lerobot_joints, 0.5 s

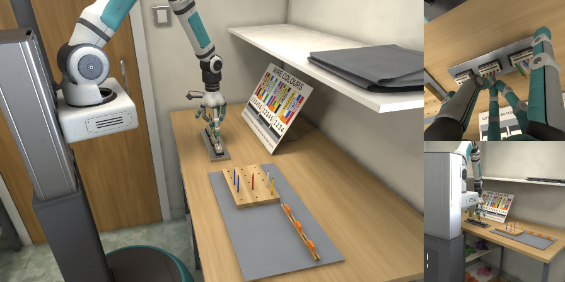R joints -13 37 116 0 27 13, 510 102 102, 0 0 -100, 100 0 0, 1, tips 0 -8 146, 100 -32 140, 5 7 147, -7 8 147, -89 -29 145. Torso joints 774. Base. Camera 23 -912 630, 37 80 -48, 90 -44 -4
{"j1.pos": -12.7, "j2.pos": 37.2, "j3.pos": 116.2, "j4.pos": -0.3, "j5.pos": 26.7, "j6.pos": 12.8, "grip.pos": 1, "thumb_x.pos": 0.0, "thumb_y.pos": -7.7, "thumb_z.pos": 146.4, "index_x.pos": 99.6, "index_y.pos": -32.5, "index_z.pos": 140.1, "middle_x.pos": 5.1, "middle_y.pos": 6.5, "middle_z.pos": 147.1, "ring_x.pos": -6.8, "ring_y.pos": 7.6, "ring_z.pos": 147.2, "little_x.pos": -88.7, "little_y.pos": -29.3, "little_z.pos": 144.7, "t1.pos": 773.9, "forward.pos": 0.0, "left.pos": 0.0, "turn_left.pos": 0.0}

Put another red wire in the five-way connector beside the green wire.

{"j1.pos": -11.7, "j2.pos": 31.8, "j3.pos": 117.9, "j4.pos": -0.3, "j5.pos": 30.4, "j6.pos": 12.1, "grip.pos": 7, "thumb_x.pos": 0.0, "thumb_y.pos": -14.1, "thumb_z.pos": 146.1, "index_x.pos": 103.2, "index_y.pos": -34.0, "index_z.pos": 137.6, "middle_x.pos": 8.6, "middle_y.pos": 12.0, "middle_z.pos": 146.7, "ring_x.pos": -10.2, "ring_y.pos": 12.3, "ring_z.pos": 147.0, "little_x.pos": -95.2, "little_y.pos": -31.3, "little_z.pos": 141.7, "t1.pos": 773.8, "forward.pos": 0.0, "left.pos": 0.0, "turn_left.pos": 0.0}
